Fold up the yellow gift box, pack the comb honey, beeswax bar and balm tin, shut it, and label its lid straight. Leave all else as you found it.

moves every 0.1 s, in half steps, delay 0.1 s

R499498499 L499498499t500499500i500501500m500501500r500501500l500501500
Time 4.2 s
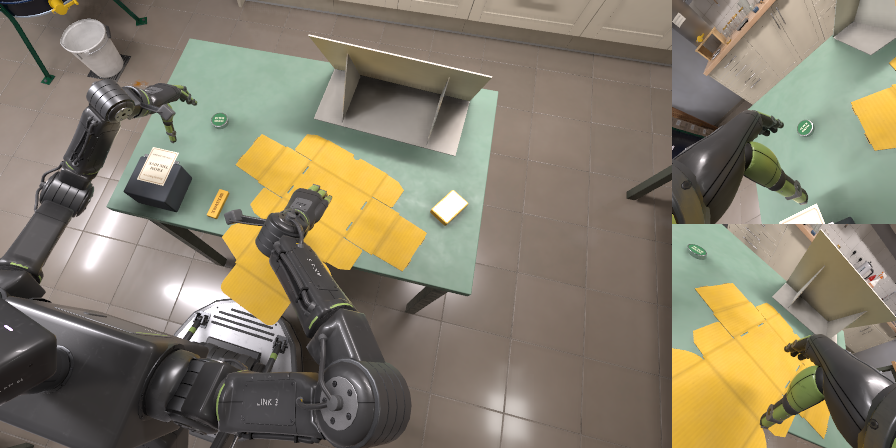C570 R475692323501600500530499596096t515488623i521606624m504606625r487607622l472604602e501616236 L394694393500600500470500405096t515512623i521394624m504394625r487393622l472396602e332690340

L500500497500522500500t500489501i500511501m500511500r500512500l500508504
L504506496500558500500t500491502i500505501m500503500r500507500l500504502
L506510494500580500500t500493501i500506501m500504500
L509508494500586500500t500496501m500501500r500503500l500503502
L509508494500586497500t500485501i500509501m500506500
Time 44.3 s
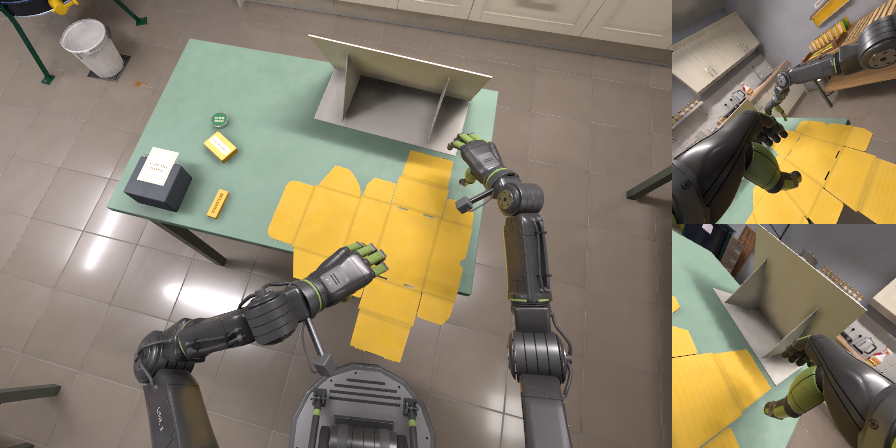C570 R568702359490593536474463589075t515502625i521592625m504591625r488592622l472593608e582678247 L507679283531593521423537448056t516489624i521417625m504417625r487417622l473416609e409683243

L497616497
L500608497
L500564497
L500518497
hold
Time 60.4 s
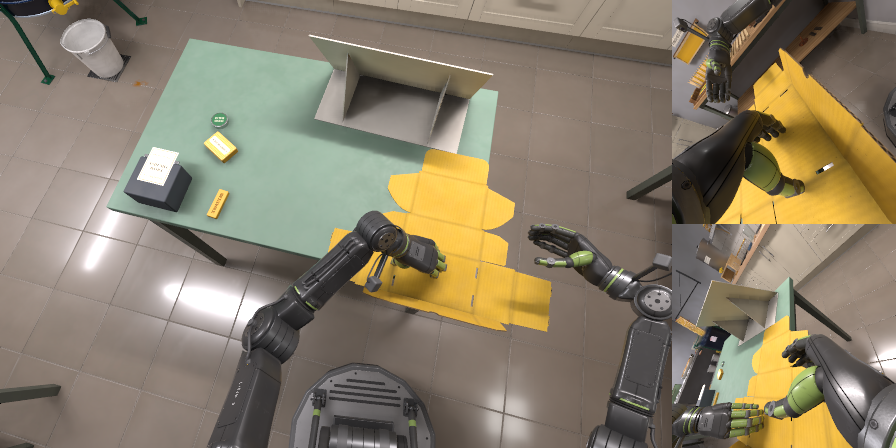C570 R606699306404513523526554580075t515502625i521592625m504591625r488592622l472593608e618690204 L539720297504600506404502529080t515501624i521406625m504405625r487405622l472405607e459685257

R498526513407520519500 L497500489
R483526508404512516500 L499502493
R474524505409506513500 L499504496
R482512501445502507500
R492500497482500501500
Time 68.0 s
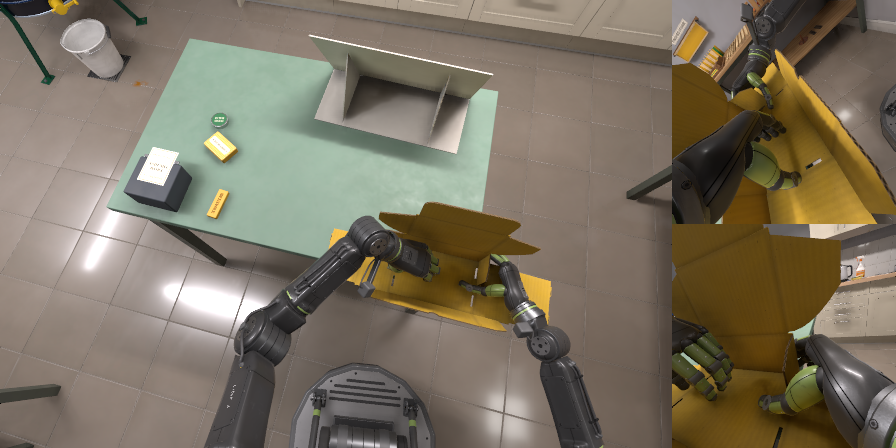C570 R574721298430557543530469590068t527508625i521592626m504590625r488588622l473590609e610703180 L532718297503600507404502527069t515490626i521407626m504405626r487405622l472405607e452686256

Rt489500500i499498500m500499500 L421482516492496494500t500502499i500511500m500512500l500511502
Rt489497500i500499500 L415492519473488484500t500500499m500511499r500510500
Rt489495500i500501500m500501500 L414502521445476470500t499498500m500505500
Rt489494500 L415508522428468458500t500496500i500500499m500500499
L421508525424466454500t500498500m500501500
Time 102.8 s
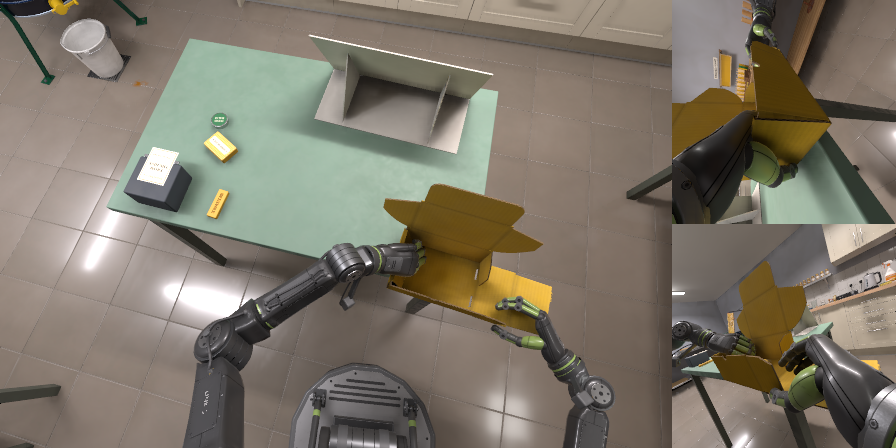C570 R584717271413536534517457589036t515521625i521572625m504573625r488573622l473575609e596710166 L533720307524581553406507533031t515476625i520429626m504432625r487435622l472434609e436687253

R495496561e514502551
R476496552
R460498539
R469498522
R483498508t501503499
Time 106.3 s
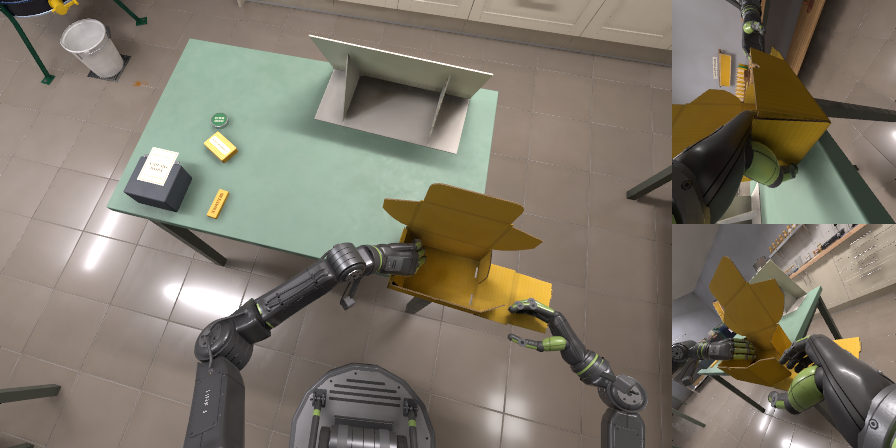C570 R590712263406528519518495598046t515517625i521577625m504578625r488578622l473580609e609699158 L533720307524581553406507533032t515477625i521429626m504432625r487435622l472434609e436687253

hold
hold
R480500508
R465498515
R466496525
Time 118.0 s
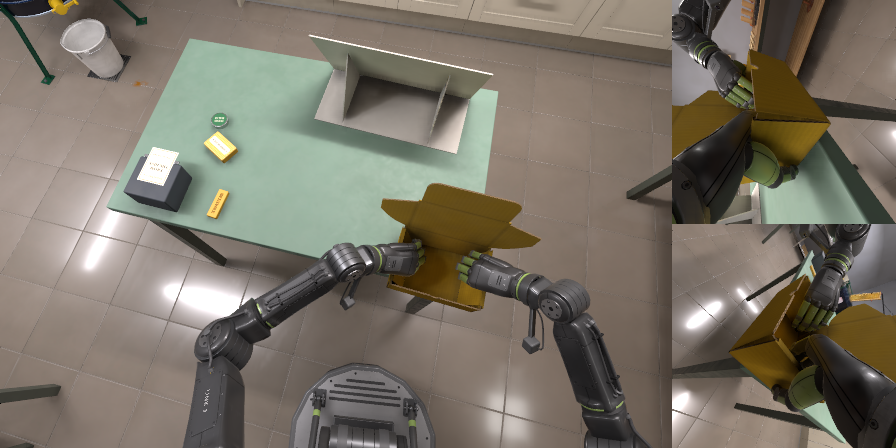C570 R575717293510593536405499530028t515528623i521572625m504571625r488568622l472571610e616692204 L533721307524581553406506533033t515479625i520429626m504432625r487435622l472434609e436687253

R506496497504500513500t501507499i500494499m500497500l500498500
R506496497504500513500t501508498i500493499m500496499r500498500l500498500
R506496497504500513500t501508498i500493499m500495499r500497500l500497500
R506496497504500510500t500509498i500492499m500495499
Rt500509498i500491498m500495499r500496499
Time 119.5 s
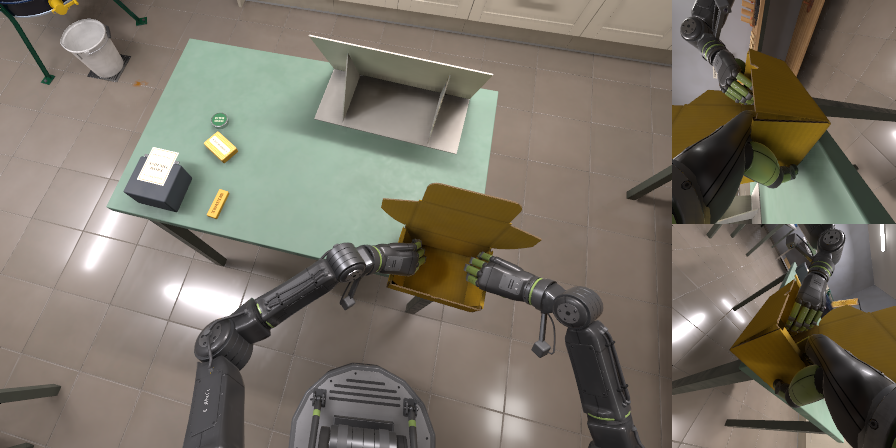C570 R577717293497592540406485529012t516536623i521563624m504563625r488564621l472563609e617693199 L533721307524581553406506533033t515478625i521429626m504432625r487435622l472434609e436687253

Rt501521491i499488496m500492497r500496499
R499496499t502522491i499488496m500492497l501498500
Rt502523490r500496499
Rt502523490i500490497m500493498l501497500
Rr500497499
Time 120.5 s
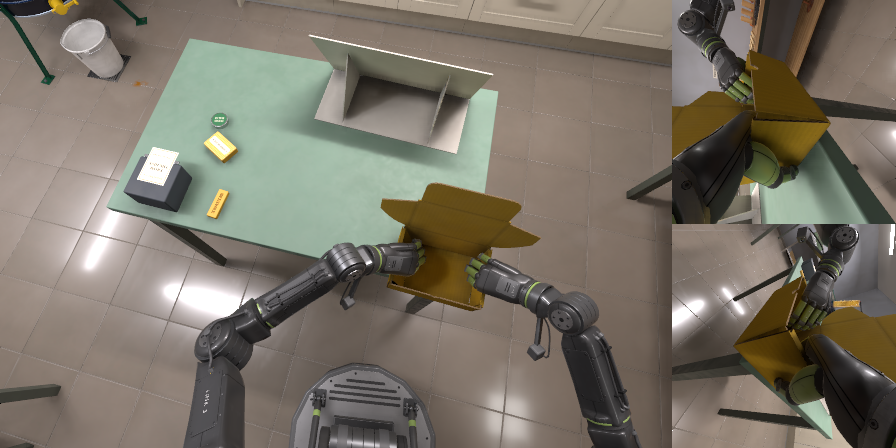C570 R578717293509586550405493529005t516539623i520558624m504559624r487560621l472561609e618694196 L533721307524581553406506532034t515479625i520429626m504432625r487435622l472434609e436687253

R496508501520502480500t500506498
R497512503513502487500t499504498i500499499l501500500
R497518503507502493500t500504499
R499524501t500505499i500499500l500501500
R500524500
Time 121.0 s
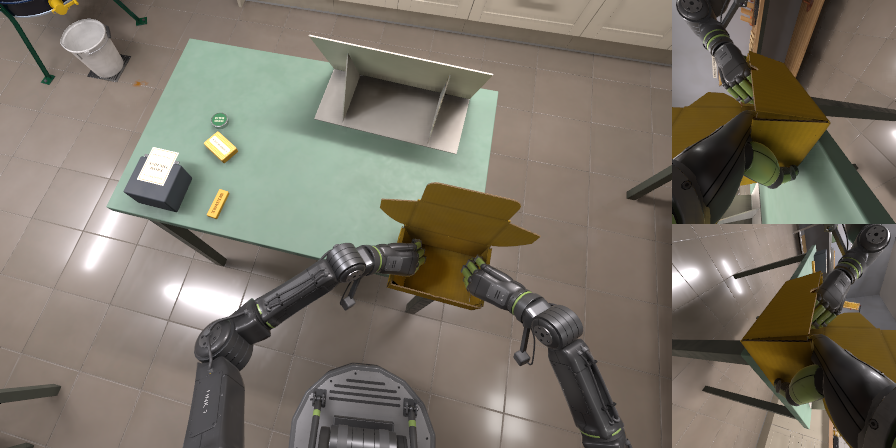C570 R577719294518579559405500530007t515537623i521559624m504559624r487559621l473561609e617695193 L533721307523581553406506532034t514479625i520429626m504432625r487435622l472434609e436687253

Rt501508498i500498500m500499501
Rm500499500
Rm500498500l500501500
Rt502506499m500499500 L499510499t501497499
Rt502505499i500499500 L499500501503496500500t500499500
Rt502504499 L497490503501490504500t500501500i500499500m500499500r500499500l500499500
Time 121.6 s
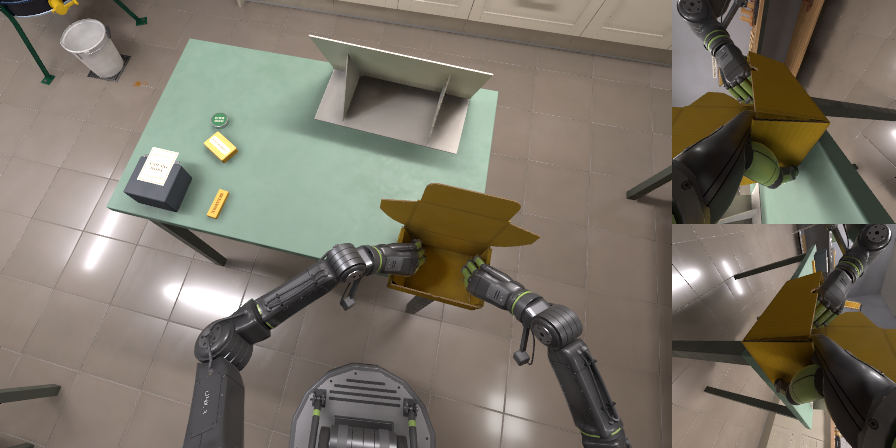C570 R577719294518579558405500530006t514537624i521558624m504559625r487559621l473562609e617695193 L533721307523581553405506532034t514479625i520429626m504432625r487435622l472434609e436687253

Rt501503499i500501500r500501500l500501500 L497484503483494514500
Rt501501499 L499482501460498519500t501496499i500502499l500498500
Rt501500500i500501500m500501500 L497488500467500515500t501489498i500506499m500502500r500501500l500501500
Rt501501500m499500500l500501500 L494496500t502483496i500509498m500504499l500501500
Rt501504499i500499500m500499500 L493498501497500497500t502476493i500513497m500506498
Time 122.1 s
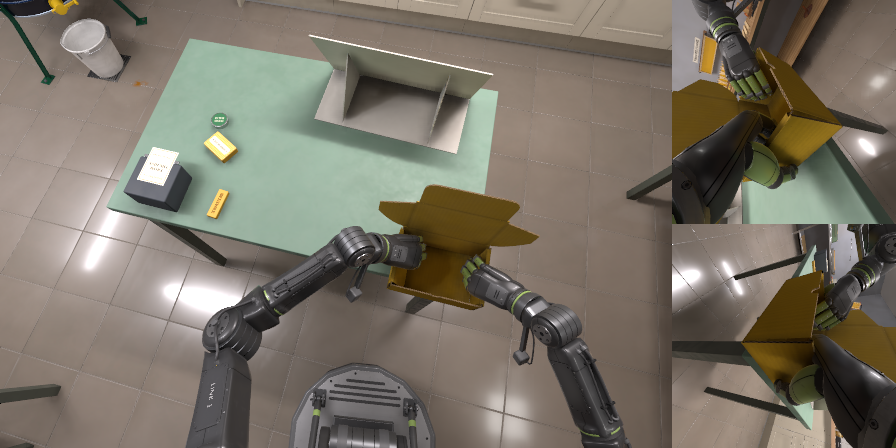C570 R577719294518580558405499530008t515536624i521559625m504560625r487560621l473563609e617695193 L532718307510592537404500528029t515475624i521430625m504432625r487435622l472434609e442681259

Rt501506499 L493498501497500491500t503471490i500516496m500507498
L493498501496500490500i500516495m500507497
Rt501504499i500499500l500501500 L493496501497500489500t503474490i499517494m500509497r501506498l500501500
R500516500t501503499 L496496501497500486500i499517494m500509497l500502500
Rt501502499i500501500 L497496500496500487500i499516495m500508498r501506498l500503500
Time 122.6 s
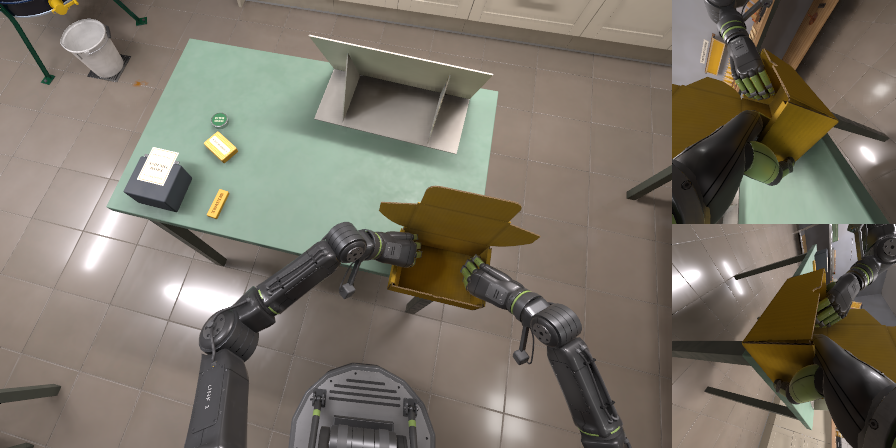C570 R577719294518580558405500530007t515537624i521559625m504559625r487560621l473564609e617695193 L529718307518592534404508528012t515464622i521437624m504437624r488437621l472435609e438684257

Rt501501500 L499498499497500491500t504479492m501507498l500503500
Rr500501500l500501500 L501498499499500493500i500509498r500504499l500503500
Lt504481493m500505499
L501498499t504480492i500511496m500506498
Rl500501500 Lt504479492m500507498r500505499l501502500
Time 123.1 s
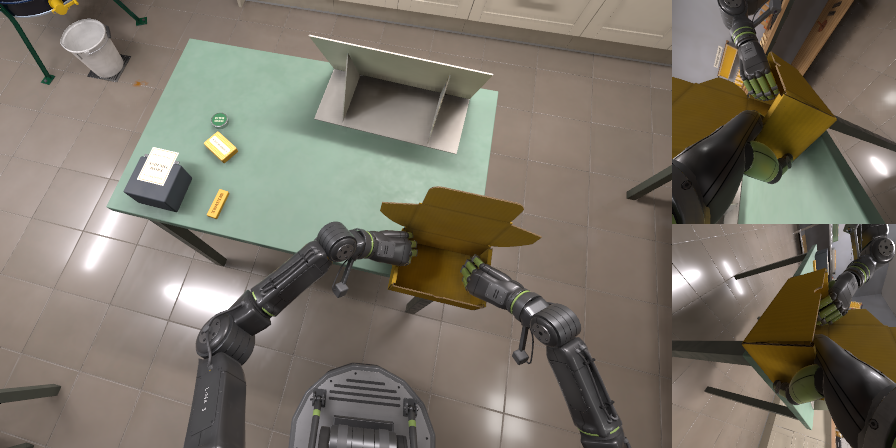C570 R577720294518579558405500530009t515535625i521560625m504559625r487561621l473565609e617696193 L529718308523592532405515528004t515461622i521442624m504441624r488440621l472438609e437685256

Rt500502499r500501500 Lt504478491i500512496
Rt500501499 Lr500505498
R501514499l500501500 Lm500507497r500506498l500502499
Rt501504499i500499500 L501498499501500499500t503480492i499510496
Rt501507499i500498500m500499500 L503500497513498502500t502486495i499507497m500504498r501504498
Rt501508498i500497499 L506502497527496504500t502489497i499504498m500503499r501504499l500501500
L506504497532494507500t502492498i499503499m500502499
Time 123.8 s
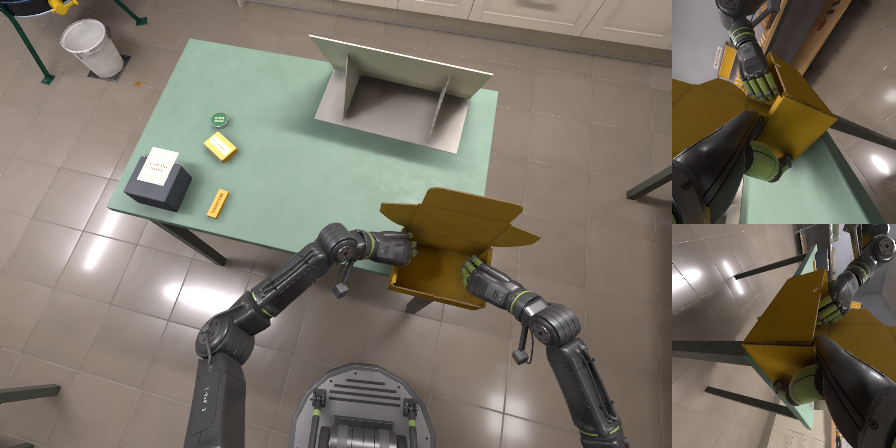C570 R577720294518579558405500530008t515535624i521559625m504558625r487562621l473567609e617696193 L529718308522590538405511528005t515462623i521443624m504442624r488441621l473439609e436685255

Rt501505498i500501500 L504506496532494507500t501493498i499501500m500501500r500502499
R501514499503498500500t501504499 L504510499527496504500t501494498r500502499e489508491
Rt501503499 L504514499518498504500t501495499i500499500
L503518500511498503500t501496499r500501500
L501528501t500496499m501500500
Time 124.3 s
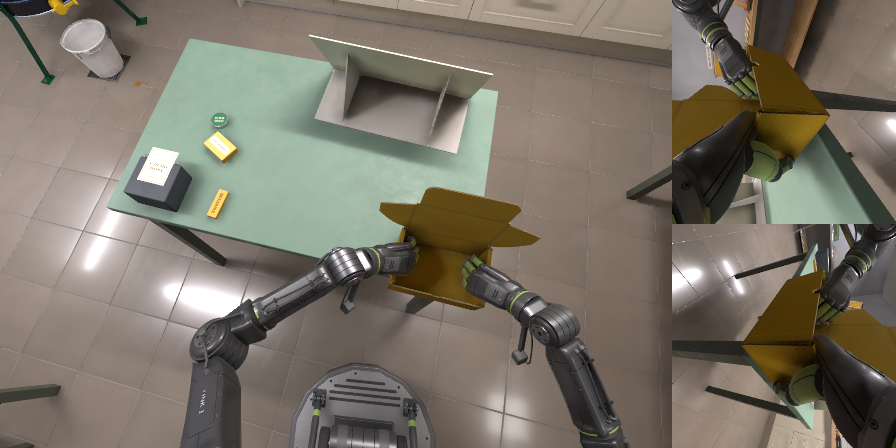C570 R577720294519579558405500531009t514534624i521559624m504558625r487562621l473567609e616696193 L530719308516580558403501526006t516464623i520443624m504442624r488442621l473439609e434687253

L500528500t500494498m500499500r500499501
Rt501505499 Li500501500
Lt501492498i500502500m500501500
L499524501t502491498m500501500r500501500
R501514501 Li500502500
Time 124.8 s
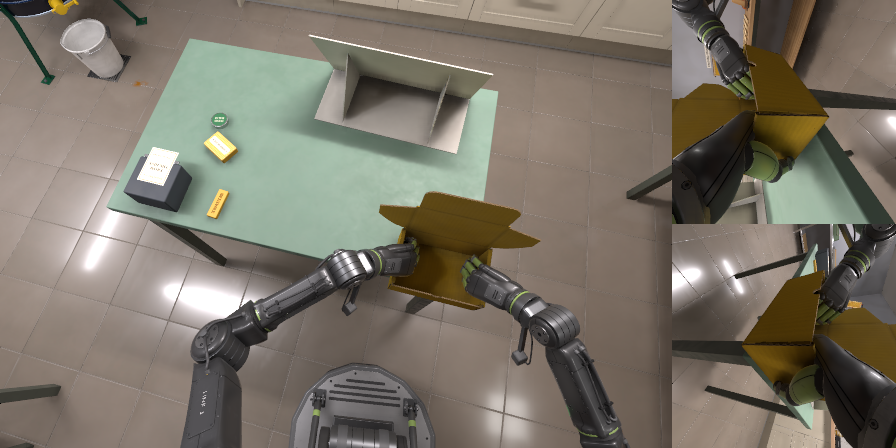C570 R577720294519579558405500531009t514534624i521559624m504558625r487562621l473567609e616696193 L530719308515580558403500525007t514465624i521443624m504442624r488442622l473439609e435687253

R497508506t501504499 L493516507t502492498i500501500
R489504511 L484508513t501494498i500499500
R476502521t501501500i500500501m500502500r500498500l500495500 L473506521t501496499
R462502527 L462506529t499498499m500499500
R452502531 L450506535
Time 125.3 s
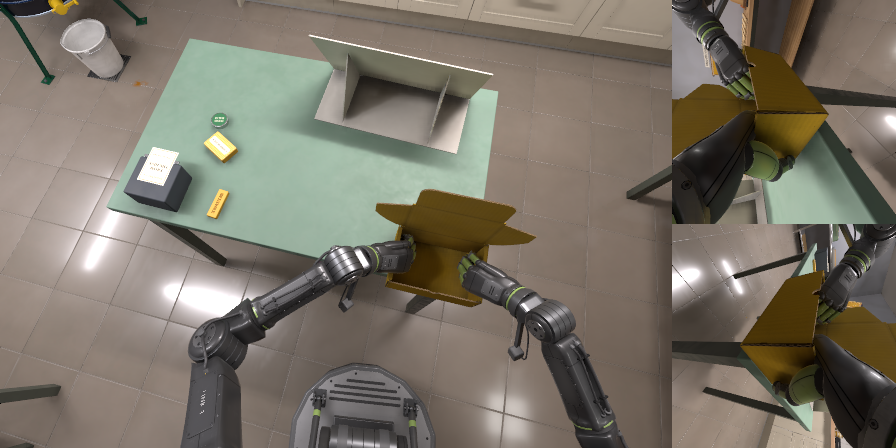C570 R574719297518579558405500530011t515533625i521559625m504559625r487561621l473564609e615697196 L527719310515580559403499525007t516464624i521442624m504442624r488442622l473439609e433686254

R447502535 L443506539i500499500
R440502542t500504499 L436506543t500495499i500501500m500501500
R435502545 L430506549t500493498i500502500
R429502548 L426506553t500492498m500502500r500501500
R427502549t500505499 L423506553t500493498
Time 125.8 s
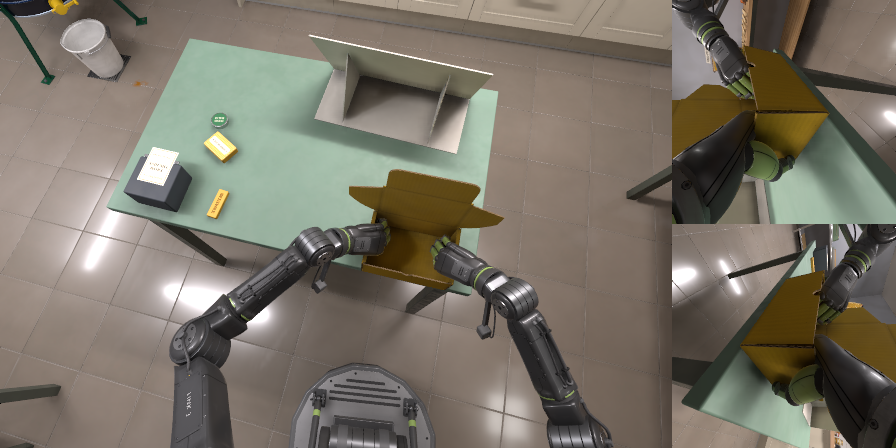C570 R557720310519579558405500530012t515532625i521559625m504560625r487560621l473562609e602701212 L510719323515579559403499525007t516464624i521442625m504442625r488442622l473439609e424682253

R426502550 L423506553t500495499
R429502550t500505498 L425506552t500497499i500501500
R427502549t500506498e435498550 L425506552t500498499i500499500m500499500
R427502549e433494549 L425506552t500499499
R427502549 L425504552t499499500
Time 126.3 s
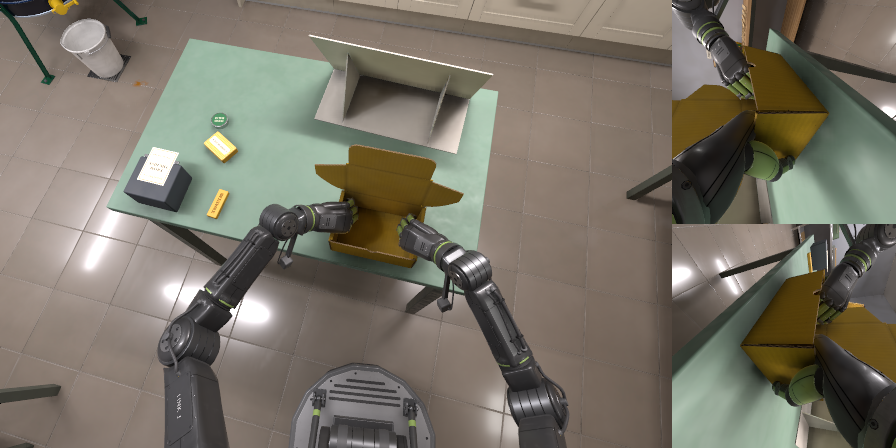C570 R538720324519579558405500530011t515533624i521559625m504560625r487560621l473562609e585700227 L491719337515579559403499525008t516465624i521442625m504442625r488443622l473439609e422678254

R427500549e453472552 L426504550t500498500
R430500549t500506498e457466551 L427504552t500495499i500501500m500501500
R435502548 L430504549
R440500542t500506499 L437504542t500496499
R449500534t500507499 L446504536t500497499
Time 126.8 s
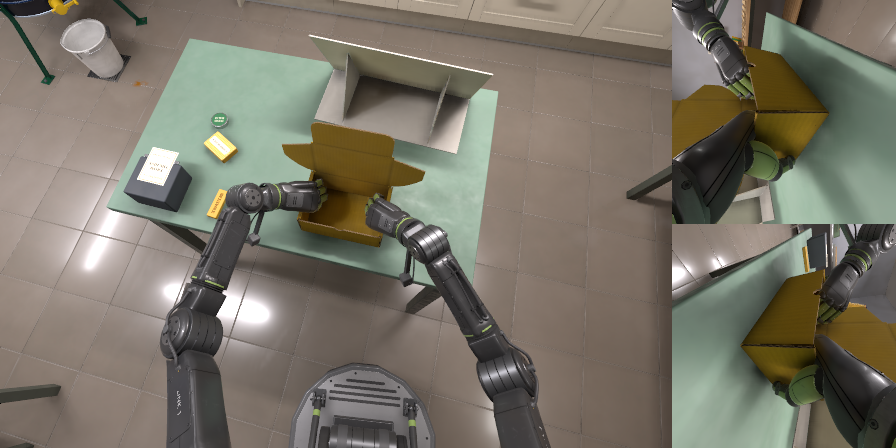C570 R520720337519579558405500530011t515533624i521559625m504560625r487560621l473562609e570692240 L473719351515579559403499525007t516465624i521442625m504442625r488443622l473439609e426673259

R457500528503498500500 L454504531t499498499
R464500524 L462504524t499499500i500499500
R477502514 L476504513
L490504504
R500500497t500507498 Lm500499500
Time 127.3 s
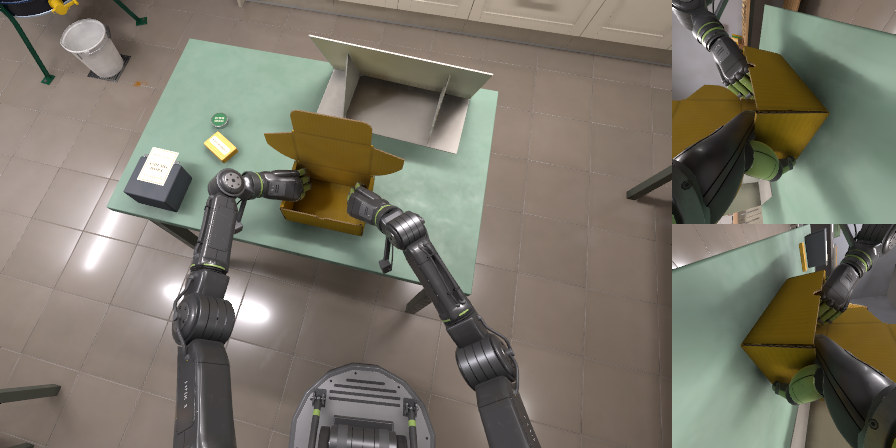C570 R512720343519579558405501530011t515534625i521559625m504560625r487560621l473562609e562687244 L465719356515579559403499525009t515465624i521441625m504442625r488443622l473439609e433667264

L497504497501500499500t500499499l500499500
Rt500503498i500505500m500504500r500504500l500504500
R503498500501496501500t500493498i500512500m500512500r500510500l500510501 L499502499t500502500i500497501m500497501r500497500l500497500
R504494504501494501500t500491498r500510500l500510500 Lt500507501i500492501m500492501r500496500l499492501
R508492509503492500500t500491499r500508500l500508500 L499500499t500511500i500489500m500488500r500491500l500490500
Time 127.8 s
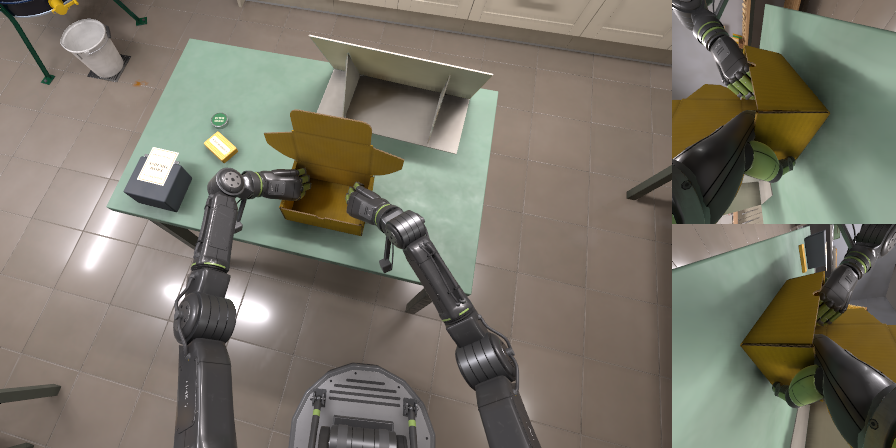C570 R512719343517579558404500528025t515529623i521569625m504569625r487568621l473570609e562686245 L465719357515579560403500525014t515468624i521438626m504438626r488441622l473436609e433667264

R510490507503492500500t500493501 L499498499t500510500i500491500r500491500l500490500
R507488504i500501500 L500494497i500494500r500491500
R504482499 L501484496r500493500
R500446489 L497448489i500499500r500496500
R497406480t500502500i500497500m500498500r500498500l499498500 L496410479t500502500i500499500m500498500r500497500l500499500
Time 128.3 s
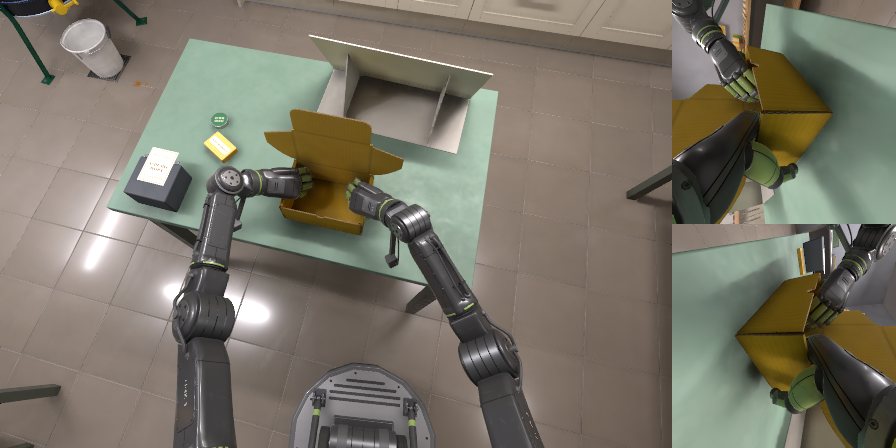C570 R513716344516579559403500525035t515522624i521571625m504572625r487572621l473574609e563685246 L465717357515579560403500525033t515477624i521429626m504429625r488429622l473426609e432666264

R500394466t500512500i500488500m500488500r500489500l499488500 L493394465499498499500t500514500i500487500m500487500r500488500l500487500e428484478
R512404452499500501500 L489400452496494499500t500524500i500477500m500482501r500478500l500478497
R548434449494504503500i500494500m500495500r500494500l500495500e555494496 L478420443484472496500m500482501
R588466453491506503500t500503500i500497500m500497500r500496500l501497500e585496484 L469444440469446488500m500487500r500487499
R609486451490506504500t500499500i500498500m500499500e592504471 L465458439461432483500t500504500
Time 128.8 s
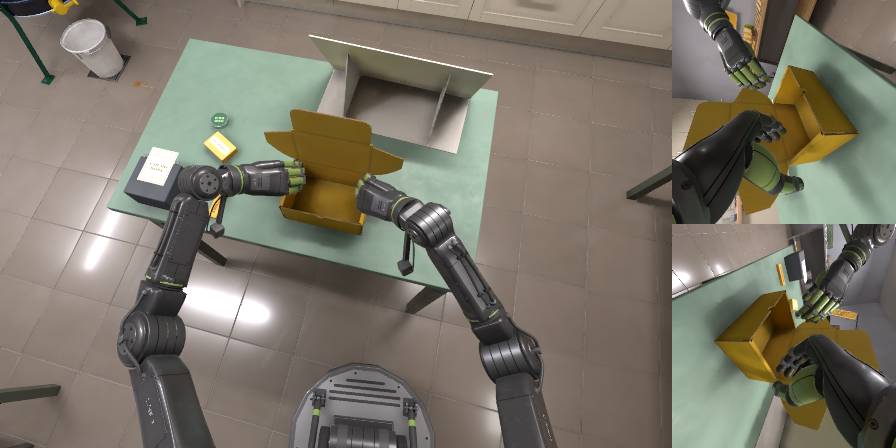C570 R522692333516580557404500527013t515533624i521561626m504562625r487562621l472564609e578682245 L458692344506585552400505502078t515500624i521406626m504408626r488406622l473404606e407663253

R612490449489506506500t501504499i500495499m500497500 L464462437458428483500r500498500
R607488440486510508500t500501500i500499500m500499500 L460464436456426484500
R598484432482514510500t500505499i500498499m500499499 L457464439456426484500
R588480422477516511500t500499501i500502500m500500499 L455464440458426483500
R583478413474518511500m500500501 L455466440459428484500
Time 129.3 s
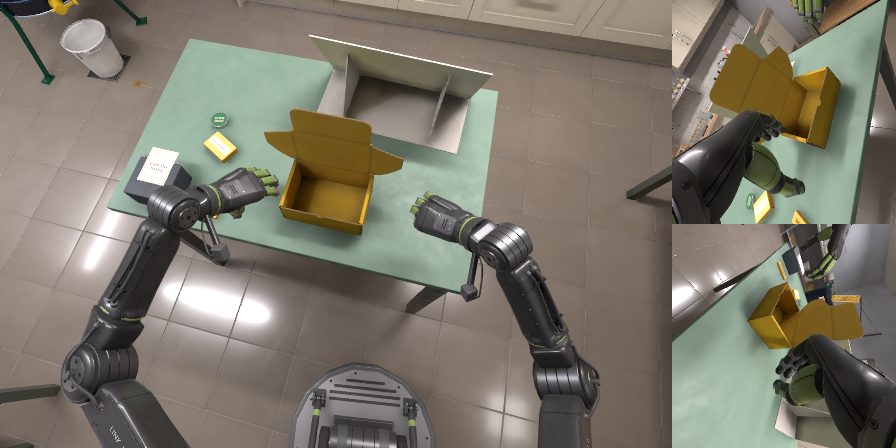C570 R547689317515588546407497536007t515536624i521557625m504559625r487560621l473562609e596685236 L447684328496598518420508441081t515502625i521406626m504405625r488404622l473404606e395658244

R580476407473518513500m500500501 L469476457470448490500
R576476406472518514500 L490488482487478496500
R576476406472520514500
R576476406472520514500
R552476410474518514500
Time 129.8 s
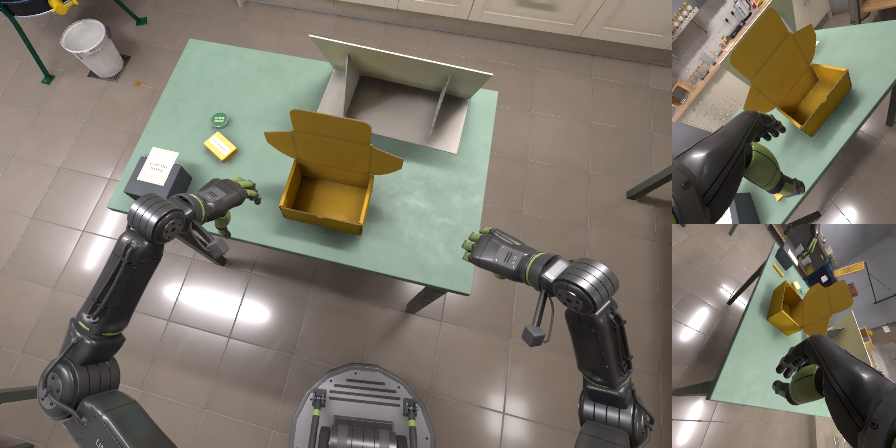C570 R570682289508598519416497554010t515534625i521559625m504559626r487560621l473562609e616683219 L442680320500600500442500419081t515502625i521406626m504405625r488404622l473404606e390654239

R518478418476518513500e523498469
R469480432477516511500e509492494
R424482446479514510500e498484521
R431486467486510506500e493488527
R469494486
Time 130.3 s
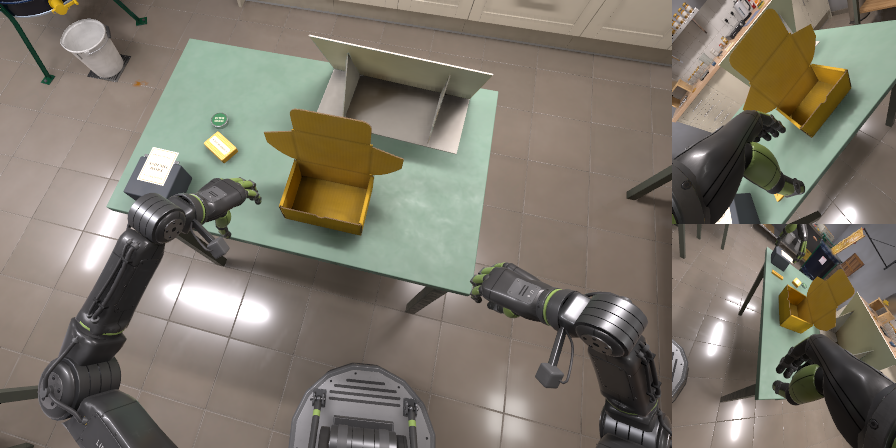C570 R562678272501600501424500565010t515534625i521559625m504559626r487560621l473562609e619680217 L442680320500600500442500419081t515502625i521406626m504405625r488404622l473404606e390654239

hold
hold
hold
hold
hold
R501498496 L499496496
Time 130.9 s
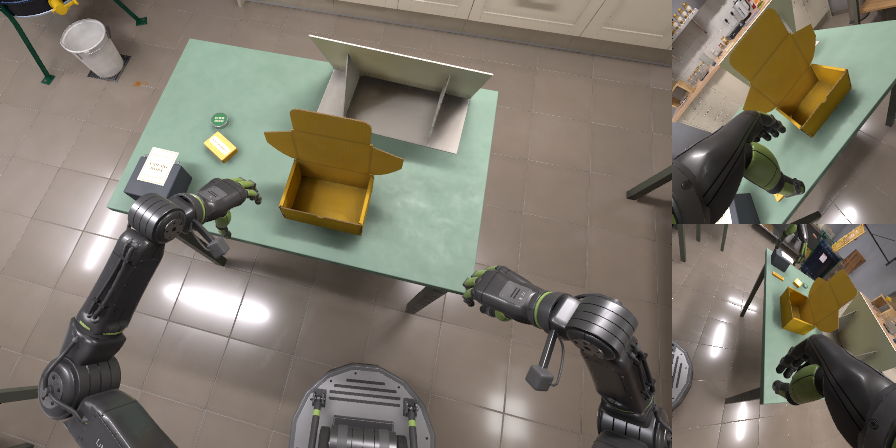C570 R561677271500600500424500566010t515534625i521559625m504559626r487560621l473562609e618680218 L442680320500600500442500419081t515502625i521406626m504405625r488404622l473404606e390654239

L499494493
hold
hold
hold
hold
B503506498
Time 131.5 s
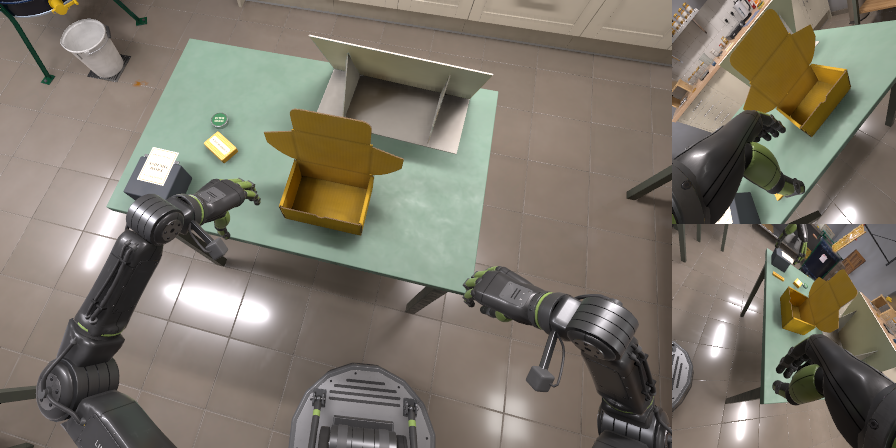C570 R561677271500600500424500566010t515534625i521559625m504559626r487560621l473562609e618680218 L442680319500600500442500419081t515502625i521406626m504405625r488404622l473404606e390654239

B508515495
B513526492
B518535489
B523544486
B526550484
